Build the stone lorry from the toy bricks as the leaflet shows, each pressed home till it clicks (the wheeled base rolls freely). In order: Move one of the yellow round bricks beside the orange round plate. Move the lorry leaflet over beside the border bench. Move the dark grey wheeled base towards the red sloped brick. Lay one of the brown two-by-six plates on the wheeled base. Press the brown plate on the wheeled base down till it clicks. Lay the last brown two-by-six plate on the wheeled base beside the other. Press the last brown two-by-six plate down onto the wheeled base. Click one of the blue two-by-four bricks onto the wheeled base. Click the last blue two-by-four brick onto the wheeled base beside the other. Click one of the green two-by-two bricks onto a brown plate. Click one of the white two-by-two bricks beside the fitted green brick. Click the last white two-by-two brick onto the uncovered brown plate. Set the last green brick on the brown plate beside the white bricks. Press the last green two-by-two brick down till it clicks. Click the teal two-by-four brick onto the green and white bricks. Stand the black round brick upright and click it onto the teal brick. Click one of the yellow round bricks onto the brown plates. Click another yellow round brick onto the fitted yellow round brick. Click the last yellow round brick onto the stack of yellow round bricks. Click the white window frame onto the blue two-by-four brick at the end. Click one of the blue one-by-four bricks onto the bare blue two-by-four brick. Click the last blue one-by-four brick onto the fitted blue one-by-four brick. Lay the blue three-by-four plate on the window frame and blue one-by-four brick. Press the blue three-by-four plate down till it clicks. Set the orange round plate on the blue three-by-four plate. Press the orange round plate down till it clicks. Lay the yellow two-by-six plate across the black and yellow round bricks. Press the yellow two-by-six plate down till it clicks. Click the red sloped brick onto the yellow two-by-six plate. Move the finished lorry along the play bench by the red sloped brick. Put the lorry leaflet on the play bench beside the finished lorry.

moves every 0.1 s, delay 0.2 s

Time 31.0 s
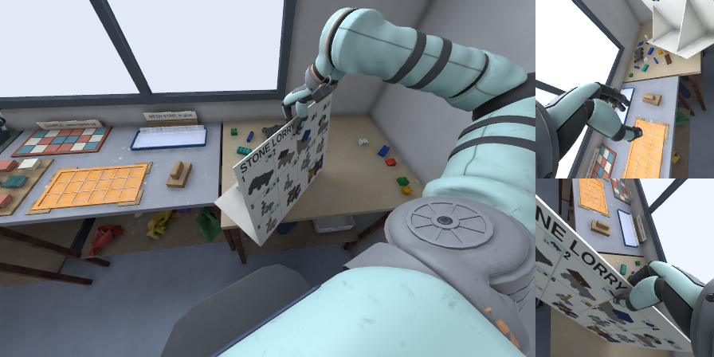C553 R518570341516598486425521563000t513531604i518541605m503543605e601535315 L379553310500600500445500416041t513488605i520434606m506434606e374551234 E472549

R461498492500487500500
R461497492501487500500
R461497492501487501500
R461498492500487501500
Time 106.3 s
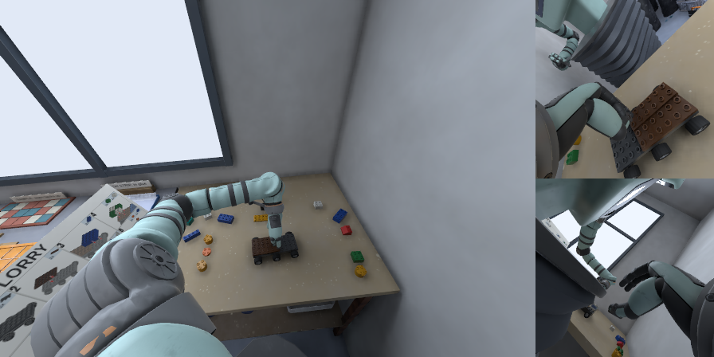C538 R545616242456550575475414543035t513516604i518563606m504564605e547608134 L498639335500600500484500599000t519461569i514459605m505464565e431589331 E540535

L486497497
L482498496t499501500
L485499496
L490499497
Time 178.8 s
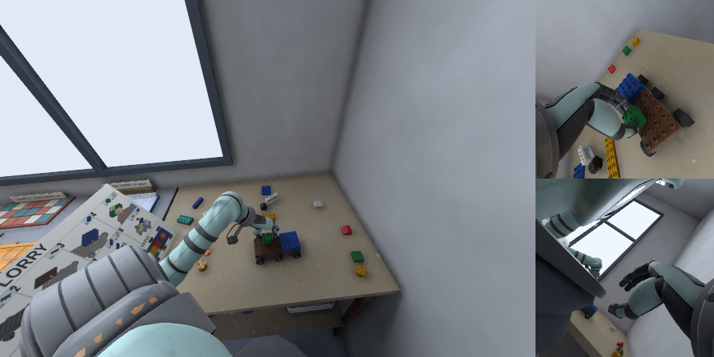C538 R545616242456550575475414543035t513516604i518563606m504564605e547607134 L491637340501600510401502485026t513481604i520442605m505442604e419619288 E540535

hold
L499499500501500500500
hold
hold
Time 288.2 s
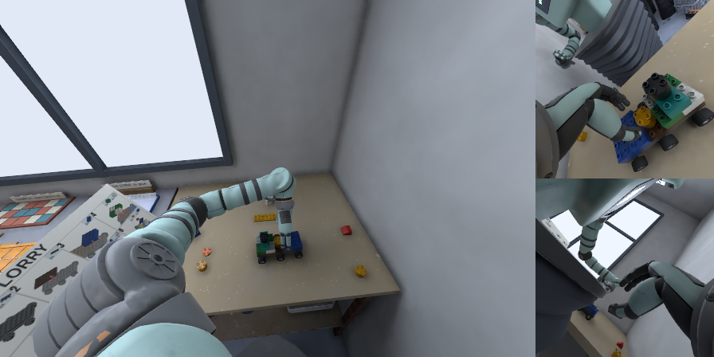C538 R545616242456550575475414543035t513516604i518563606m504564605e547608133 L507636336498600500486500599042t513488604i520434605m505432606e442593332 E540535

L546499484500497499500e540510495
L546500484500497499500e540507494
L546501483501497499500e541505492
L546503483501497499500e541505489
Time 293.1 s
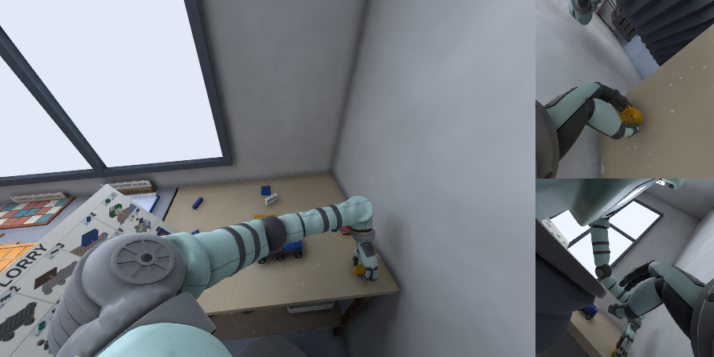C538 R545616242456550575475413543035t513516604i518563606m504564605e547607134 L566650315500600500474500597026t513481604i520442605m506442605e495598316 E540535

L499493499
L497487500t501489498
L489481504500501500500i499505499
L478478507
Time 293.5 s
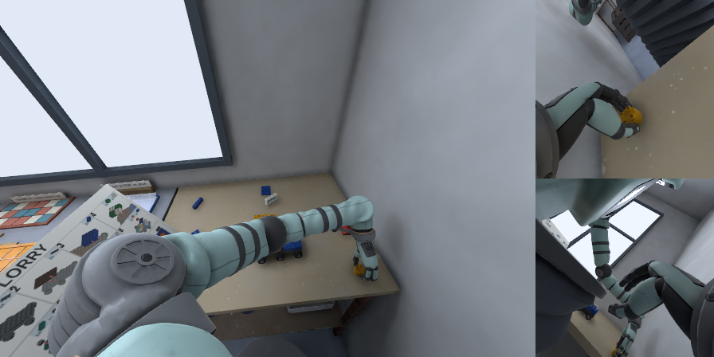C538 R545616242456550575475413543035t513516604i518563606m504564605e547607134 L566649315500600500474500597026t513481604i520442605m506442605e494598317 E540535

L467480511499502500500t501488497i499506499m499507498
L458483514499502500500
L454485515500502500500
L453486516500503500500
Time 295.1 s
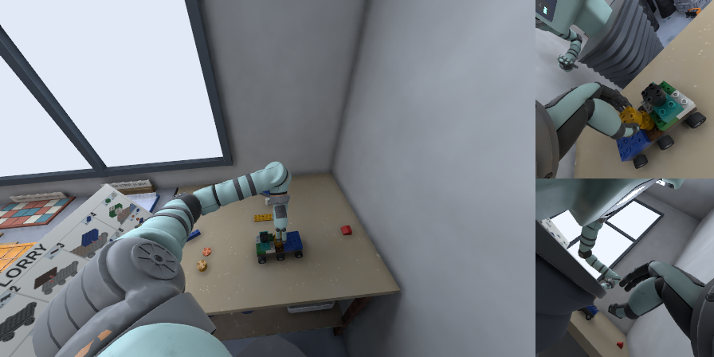C538 R545616242456550575475414543035t513516604i518563606m504564605e547608133 L502632338500600501487500599025t513480604i520442605m505442605e436590332 E540535

hold
hold
hold
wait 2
L501498498
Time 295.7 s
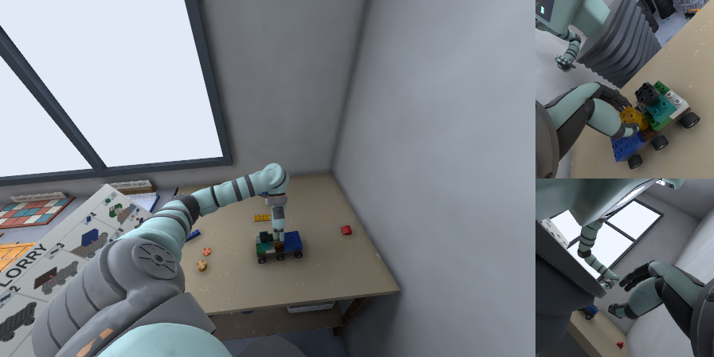C538 R545616242456550575475414543035t513516604i518563606m504564605e547607133 L501633338500600500487500599025t513480604i520442605m505442605e436590332 E540535

hold
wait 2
L501499498500501500500
L502499497499501501500
L501500498
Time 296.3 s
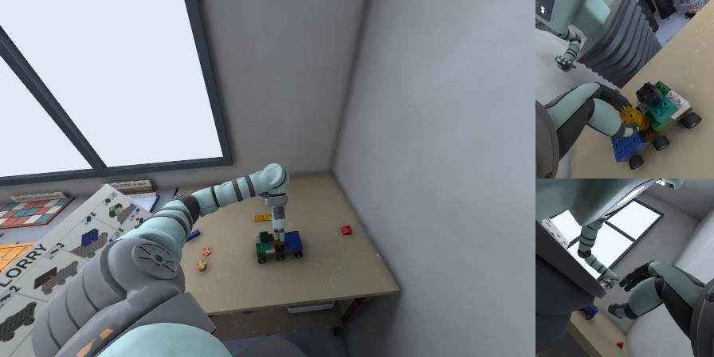C538 R545616242456550575475414543035t513516604i518563606m504564605e547607133 L501633338500600500487500599025t513480604i520442605m505442605e436590332 E540535

L500502499
L499502499
L499501499
L500500499
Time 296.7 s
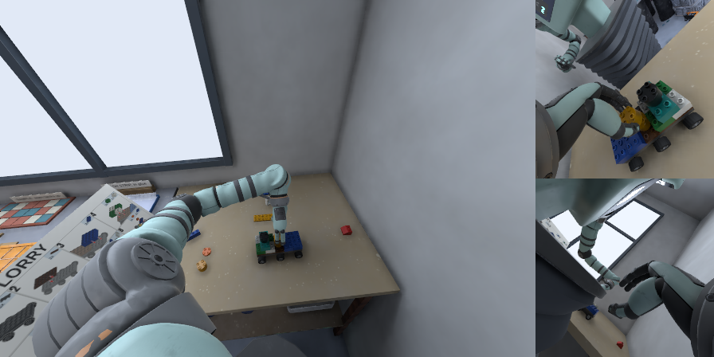C539 R545616242456550575475414543035t513516604i518563606m504564605e547607133 L501634338499600499488500599025t513480604i520442605m505442605e437591332 E540535

hold
hold
hold
hold
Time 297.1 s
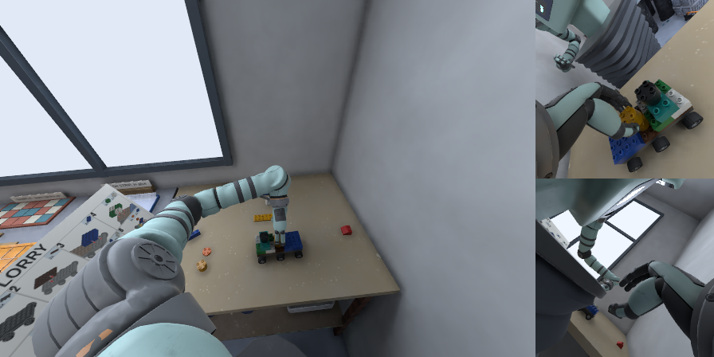C538 R545616242456550575475414543035t513516604i518563606m504564605e547607133 L501635337499600499487500599025t513480604i520442605m505442605e437591332 E540535

L500497499
L499495499
L499496500
L499498500
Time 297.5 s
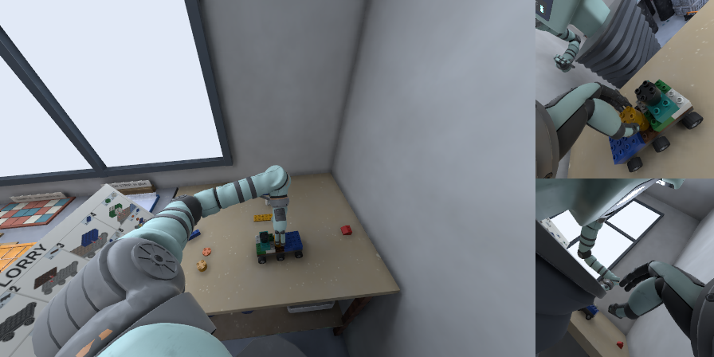C539 R545616242456550575475414543035t513516604i518563606m504564605e547607133 L502635337499600499488500599025t513480604i520442605m505442605e437591332 E540535

hold
L499499499
L499501499
L500501499
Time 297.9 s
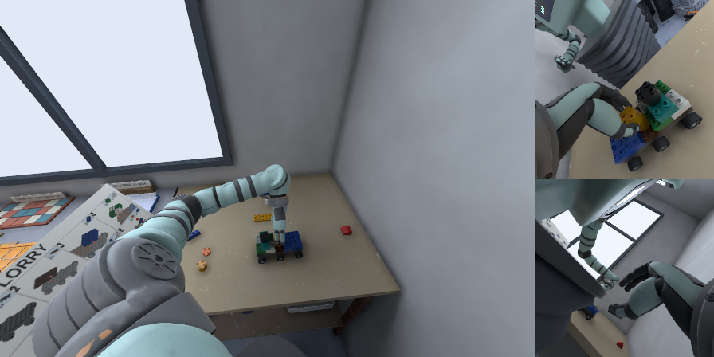C539 R545616242456550575475414543035t513516604i518563606m504564605e547607133 L501634338499600499488500599025t513480604i520442605m505442605e437591332 E540535

L500500499
hold
Lt500488497i499506498m501506498
hold
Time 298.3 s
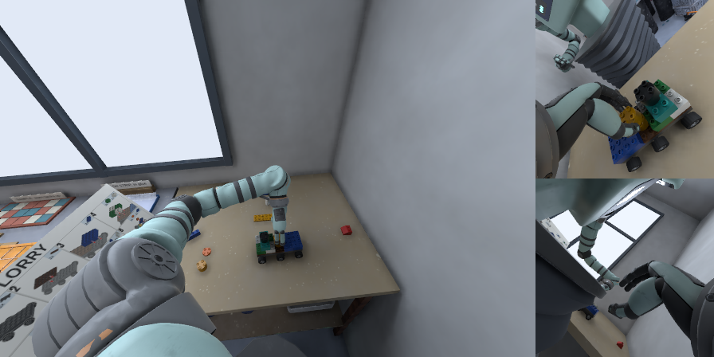C539 R545616242456550575475414543035t513516604i518563606m504564605e547607133 L501635338499600499488500599025t513480604i520442605m505442605e437591332 E540535

hold
L500499500t501480494i498510497m500509497
L500500500t502472490i498514496m499514495
L499503499t502471490
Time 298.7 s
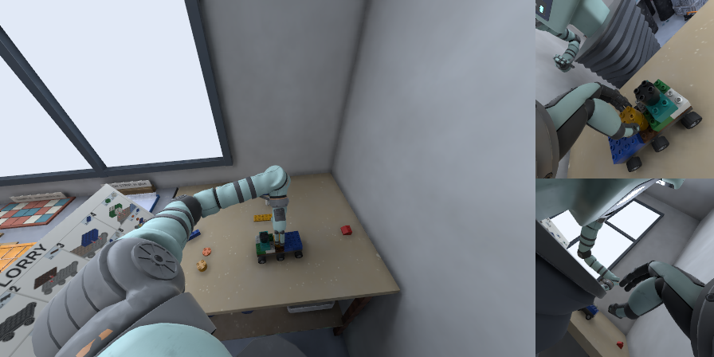C538 R545616242456550575475414543035t513516604i518563606m504564605e547607133 L501635338499600499487500599025t513481604i520443605m506442605e437591332 E540535

L499505499i498515496
L499507499
L500509500
hold
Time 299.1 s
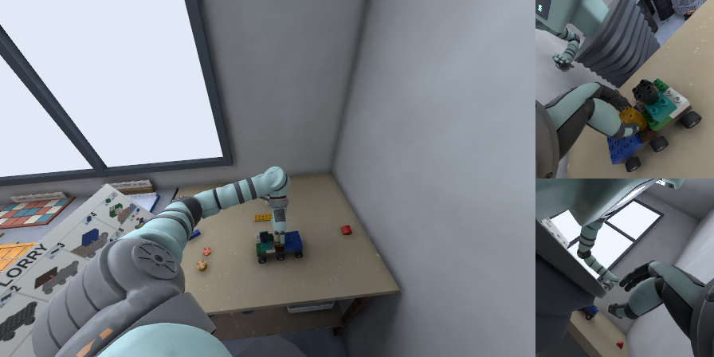C538 R545616242456550575475413543035t513516604i518563606m504564605e547608134 L501636338499600500487500599024t512480604i519443605m505443605e437592332 E540535

L498507500500501500500t503471489i499513496m499514495
hold
L499507500
hold
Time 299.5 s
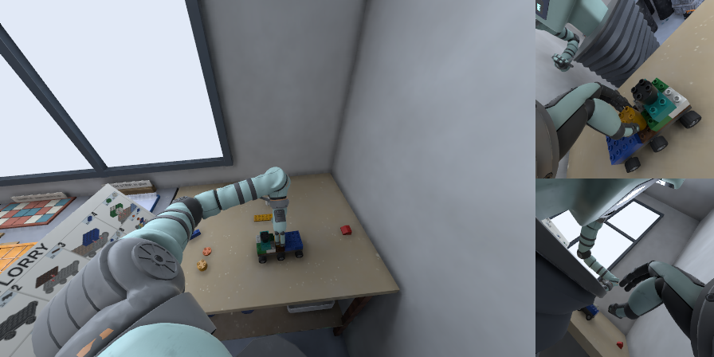C538 R545616242456550575475413543035t513516604i518563606m504564605e547608134 L502637338500600500488500599024t512480604i519444605m505443605e437592332 E540535

hold
L499503499t502478493i499510497m500510496
L500499499t501492498i500503499m500504499
L500499499t500501500i500499500m500499500
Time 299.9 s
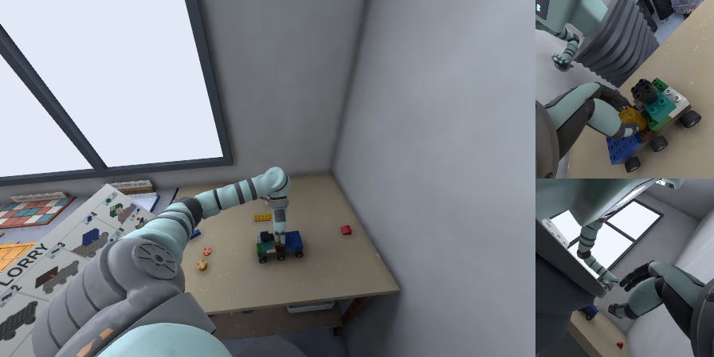C538 R545616242456550575475413543035t513516604i518563606m504564605e547608134 L502636338500600500488500599024t512480604i520444605m504443605e437592332 E540535

Li500499500m500499500e501504497
Lt500501500i500498500m500498500
Lt500502500i500498500m500498500
Lt500505500i500494500m500494500
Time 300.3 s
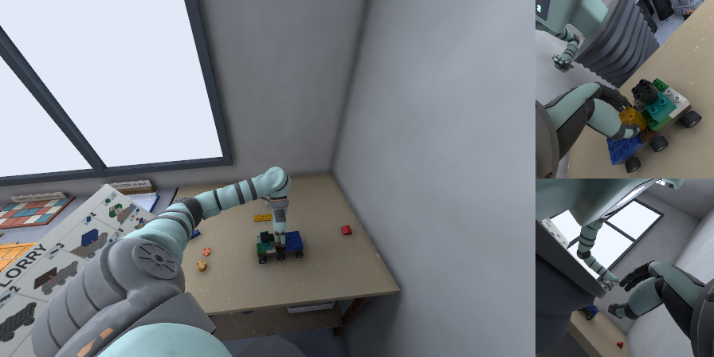C538 R545616242456550575475414543035t513516604i518563606m504564605e547608133 L502636338499600500488500599028t512482604i520442605m504442605e437593331 E540535

Lt500507500i500494500m500494500
Lt500504500i500495500m501495500
hold
hold
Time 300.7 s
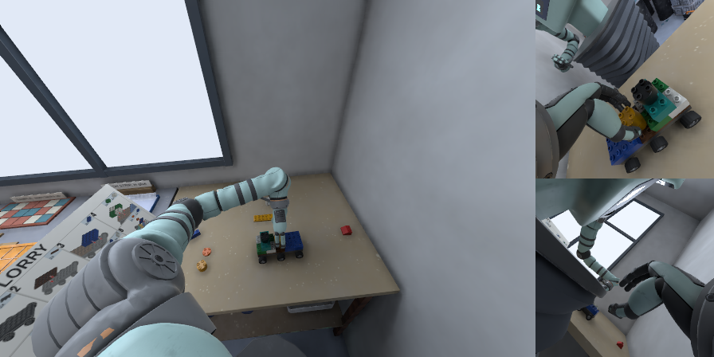C538 R545616242456550575475414543035t513516604i518563606m504564605e547608133 L502637338499600500488500599039t512488604i520436605m505436605e437593331 E540535

Lt500499500i500499500
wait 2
L500492499
L499484499
L495474499
L489467497
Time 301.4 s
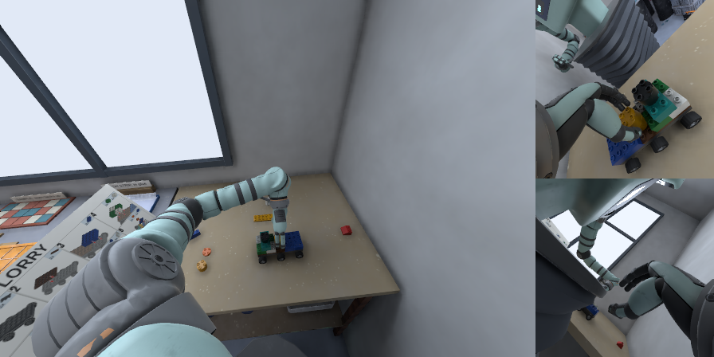C538 R545616242456550575475414543035t513516604i518563606m504564605e547608133 L502635338499600500488500599040t512487604i520434605m505434605e437592331 E540535

L473477493500499499500
L457493490
L450503489
L449508488e457495476
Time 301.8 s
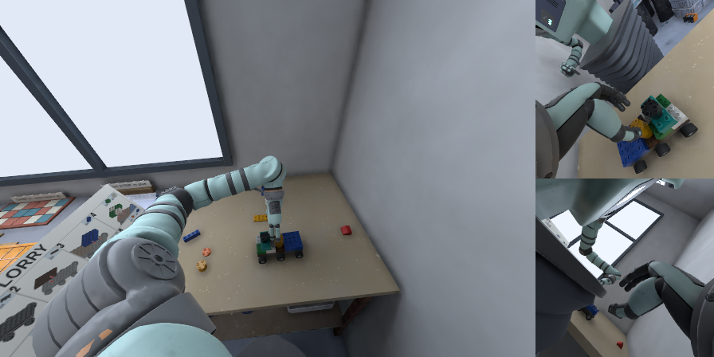C538 R545616242456550575475413543035t513516604i518563606m504564605e547608133 L495625336500600500488500599040t512487604i520434605m505434605e429585332 E540535

L449511488499499501500e459496473
L450513488e461494471
L451515489e464494469
L451516489500499500500e468496467
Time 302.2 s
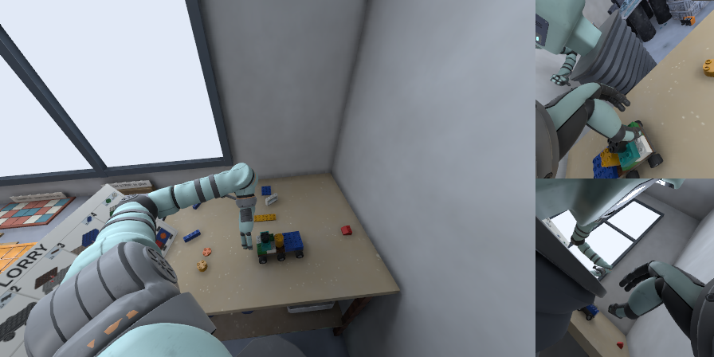C538 R545616242456550575475414543035t513516604i518563606m504564605e548608134 L474628332500600500486500599040t512487604i520434605m505434605e410582322 E540535

L451518489e471498466
L452519489e476501466
L456518490500499501500e481503468
L461516491
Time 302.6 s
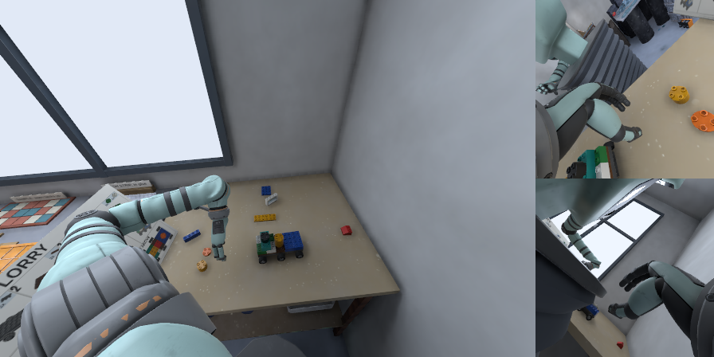C538 R545616242456550575475414543035t513516604i518563606m504564605e547608134 L452635327501600500485500599040t512487604i520434605m505434605e396580308 E540535

L472512493
L483507496
L492502498
hold
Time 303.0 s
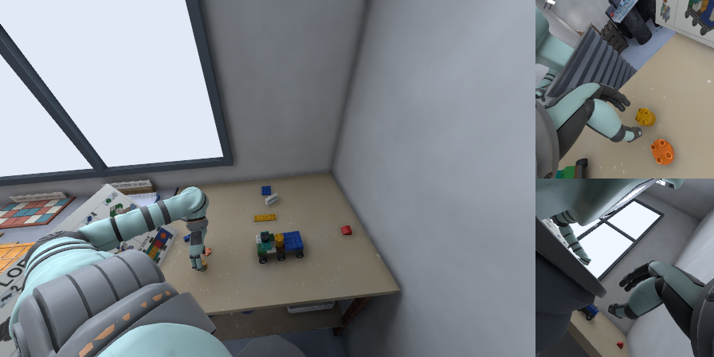C538 R545616242456550575475414543035t513516604i518563606m504564605e548608134 L436643324501600500484500599040t512487604i520434605m505434605e389581296 E540535

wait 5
L501499500
hold
L501499500
hold
